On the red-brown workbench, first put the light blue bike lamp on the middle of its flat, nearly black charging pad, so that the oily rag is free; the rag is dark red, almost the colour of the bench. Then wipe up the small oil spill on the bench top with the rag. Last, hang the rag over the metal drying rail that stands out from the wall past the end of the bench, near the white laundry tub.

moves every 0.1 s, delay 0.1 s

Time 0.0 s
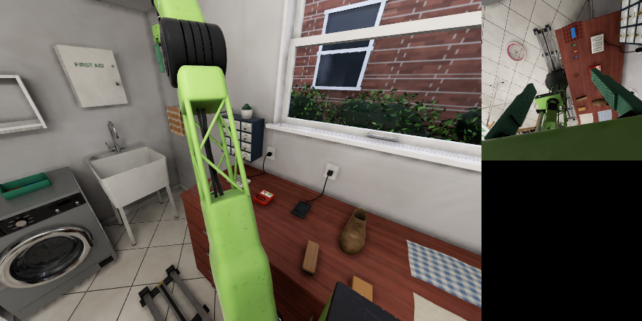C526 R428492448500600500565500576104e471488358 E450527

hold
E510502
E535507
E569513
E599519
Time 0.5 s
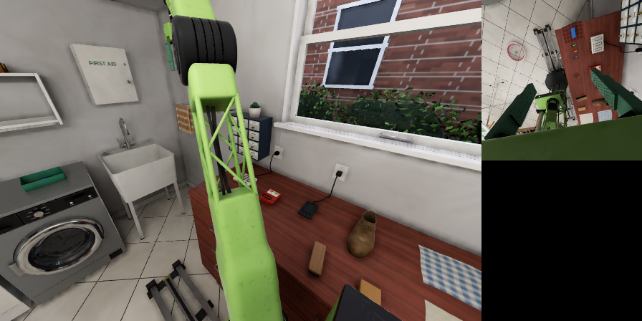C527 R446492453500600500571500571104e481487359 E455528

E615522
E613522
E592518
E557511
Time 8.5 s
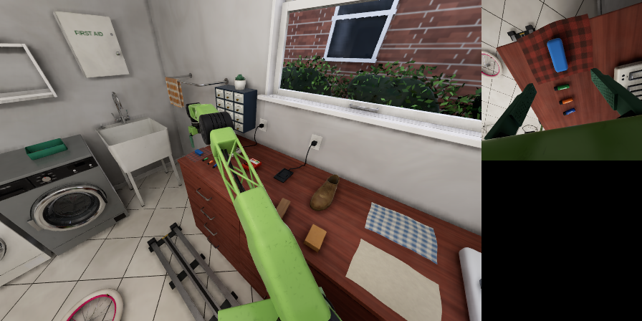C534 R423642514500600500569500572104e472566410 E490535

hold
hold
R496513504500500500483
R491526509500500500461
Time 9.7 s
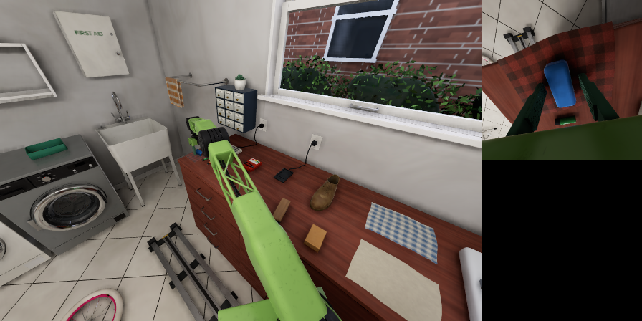C534 R417667519500600500569500572060e467586416 E490535

hold
R500500500500500500460
R500500500500500500460
R500500500500500500460
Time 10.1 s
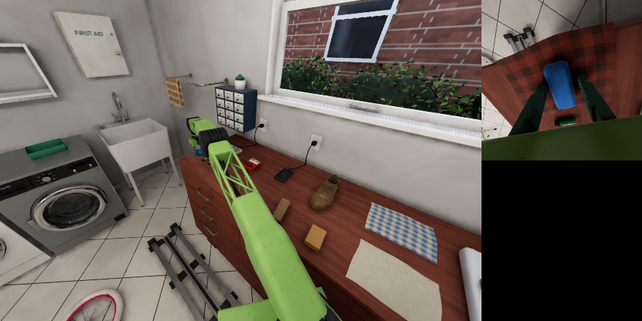C534 R417668519500600500569500572050e467586416 E490535

R500499500500500500460
R500500500500500500490
R500500500500500500490
R500500500500500500490
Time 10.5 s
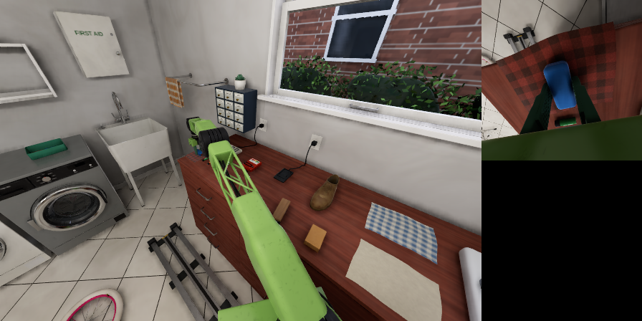C534 R417668519500600500569500572035e467586416 E490535

hold
hold
hold
hold
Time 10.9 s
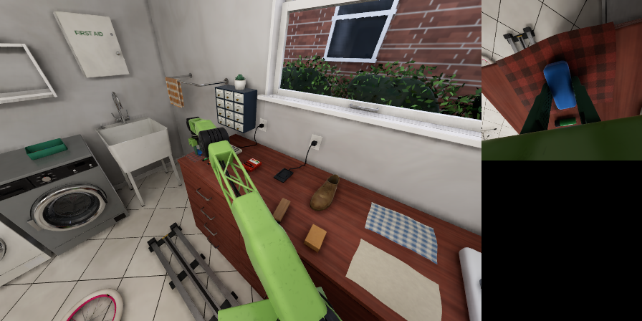C534 R417668519500600500569500572035e467586416 E490535

R500485500
R501469499
R506455497
R512453495500501500500
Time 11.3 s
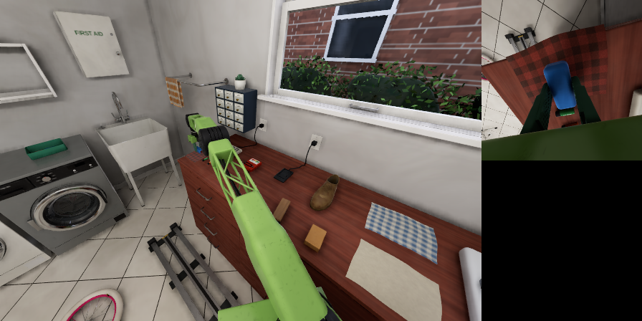C534 R417659518500600500569500572035e467584415 E490535

R524460490500506500500
R534471485500512500500
R543483482500515500500
R547493480500515500500
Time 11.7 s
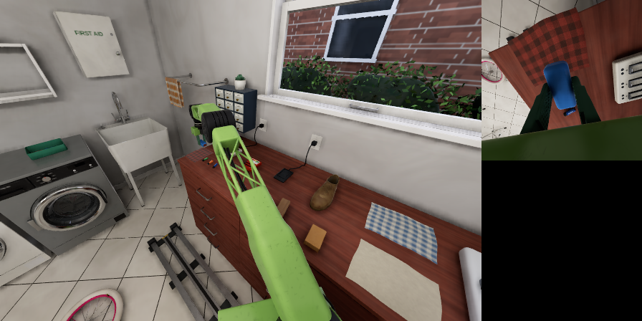C534 R429643513500600501578500563035e474564410 E490535

R549498479499515500500
R550499479499515500500
R550500479500515500500
R550499478500514500500
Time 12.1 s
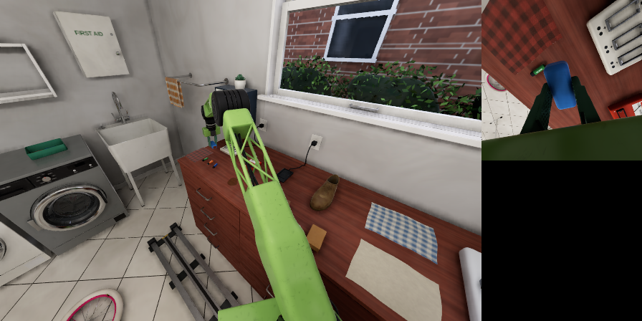C534 R451643504500600500590500543035e488543403 E490535

R550498478500514499500
R550499479499515499500
R549499479499515500500
R550500479500515500500
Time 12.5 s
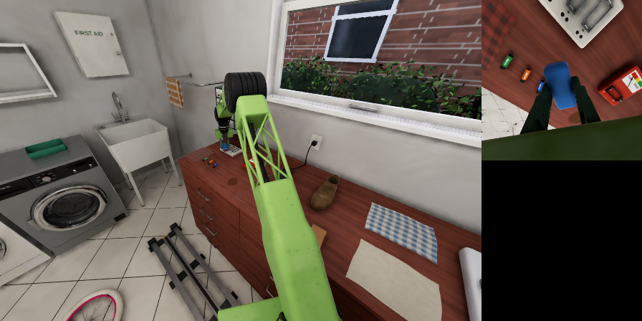C534 R473643494500600500598500522035e500529396 E490535

R550499479500515500500
R549499479499514500500
R550500479499514499500
R550500479500515499500
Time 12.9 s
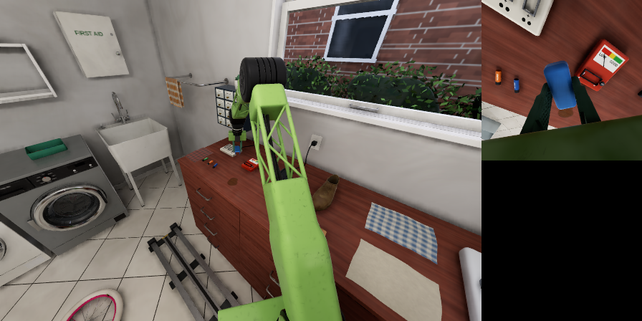C534 R495643485500600500600500500035e513518390 E490535

R549499478500515500500
R550499478500515500500
R550499479500515500500
R550499479499514500500
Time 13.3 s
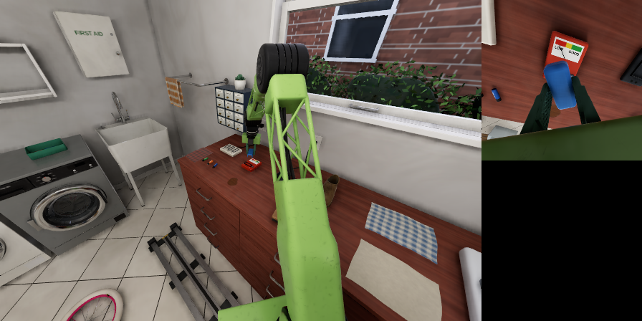C534 R517642475500600501597500477035e525510384 E490535

R549500479499514499500
R549500479500515499500
R550499479500515500500
R551499479500515500500
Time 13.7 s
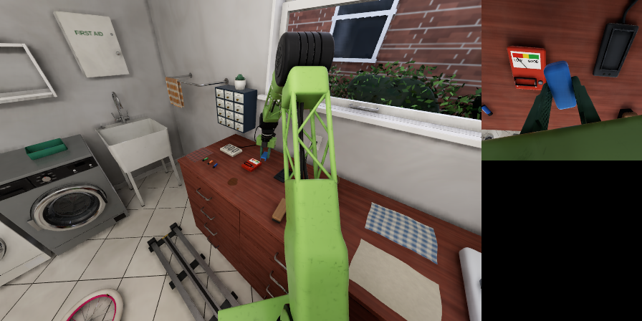C534 R539643465500600500590500456035e537505378 E490535

R550500479499515500500
R548501479499515499500
R544508481500513499500
R536515484500511500500
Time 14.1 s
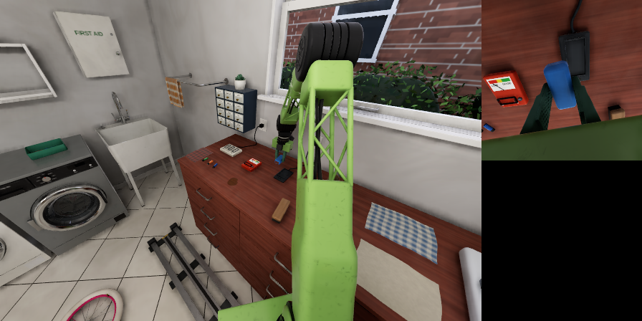C534 R560643456500600500577500436035e550501373 E490535

R523520491500507500500
R509520496
R501513499
hold
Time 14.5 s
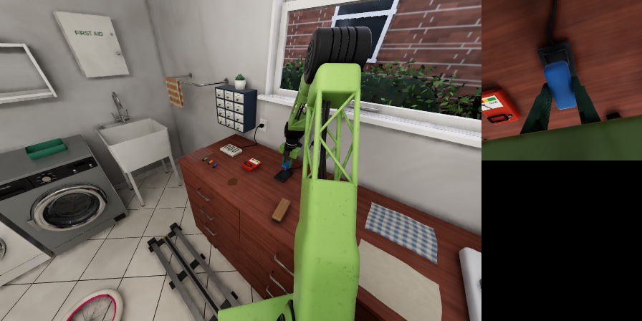C534 R569651452500600500572500430035e556503374 E490535

hold
hold
hold
hold
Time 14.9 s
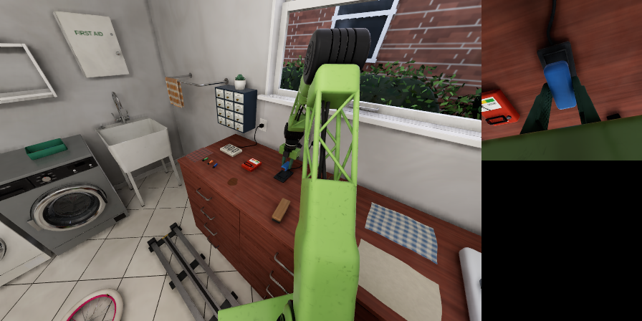C534 R569652452500600500572500430035e556504375 E490535

hold
hold
hold
R498511501
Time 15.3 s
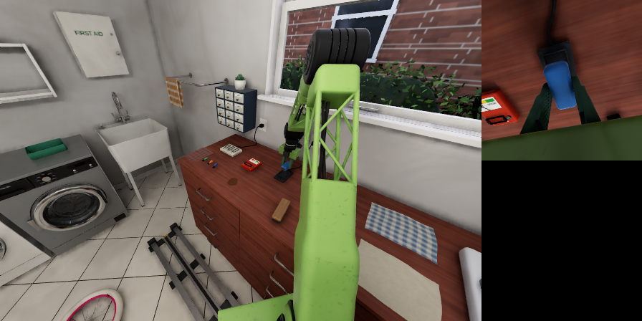C534 R569652452500600500572500430035e556504375 E490535

R497522502500499500500
R497524503
R498517501
R499514500
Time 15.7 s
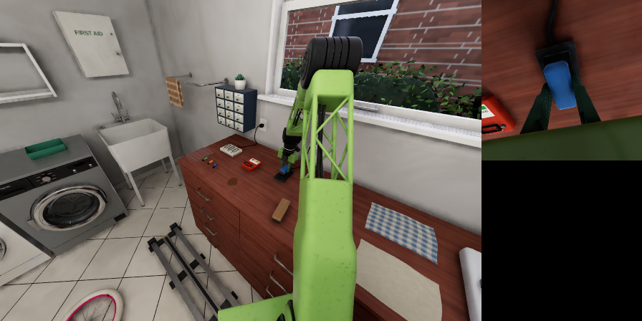C534 R568660453500600500572500431035e556507379 E490535

R500514500500500500517
hold
R500502500
R500500500
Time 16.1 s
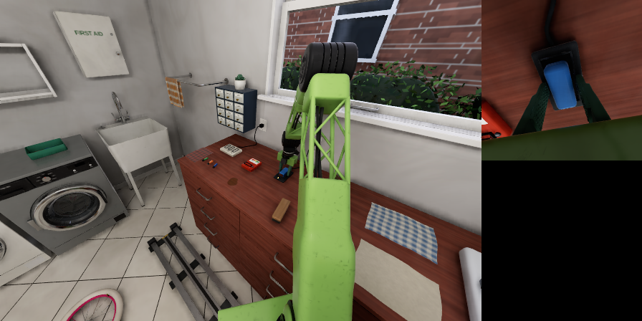C534 R568664453500600500572500431052e557510383 E490535

hold
hold
R500485500
R499469500
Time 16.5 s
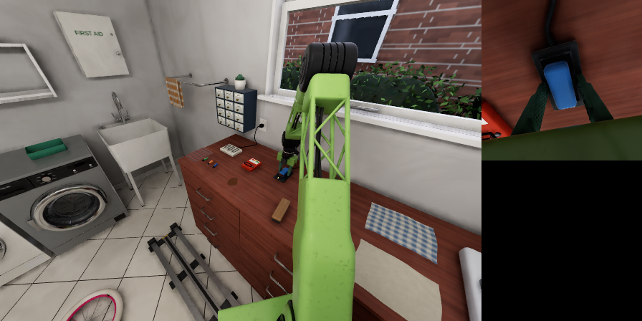C534 R568664453500600500572500431052e557510382 E490535

R496455501
R491452503500499500500
R479457507500495500500
R467467511500490500500
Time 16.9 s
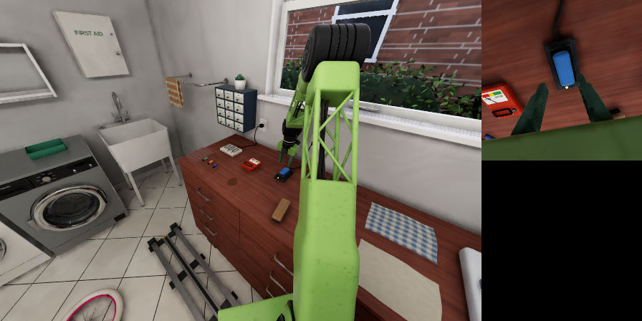C534 R564644454500600501573500432052e554502373 E490535

R457483515499486500500
R451493517500485500497
R448499518500485500500
R448502517500485500500
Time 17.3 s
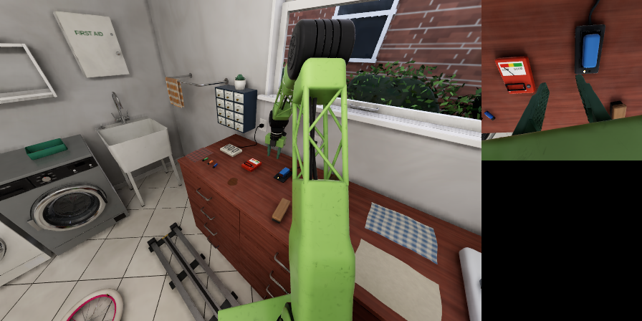C534 R545637461500600500586500449049e544500371 E490535

R448503518500485500500
R448502518500485501500
R448501517500485501500
R448502517500485500497
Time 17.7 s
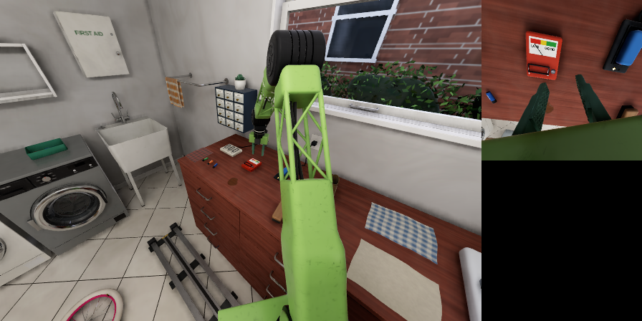C534 R522638469500600500595500470049e531504377 E490535

R448502518500485500500
R449502517500485501500
R449502517501486501500
R448502517501486500500
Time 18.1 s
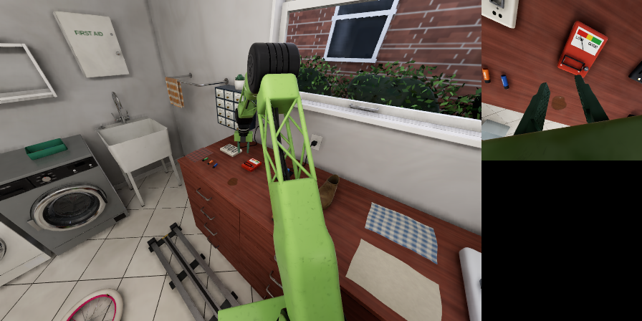C534 R499639477500600500600500493046e519510382 E490535

R448502518500485500500
R448502518500485500500
R448502518500485501500
R448502517500485501497
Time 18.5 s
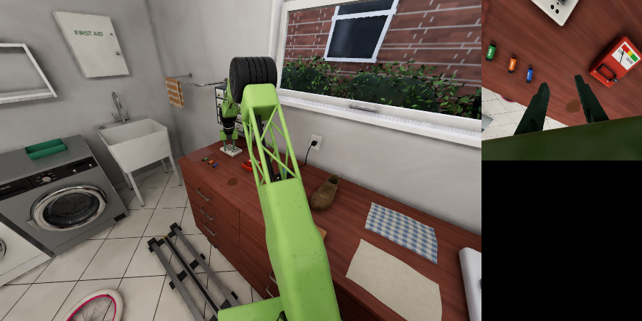C534 R476640484501600500599499515046e506518388 E490535

R449502517500485500500
R448502517501485500500
R448502518501486501500
R448502518500486501500
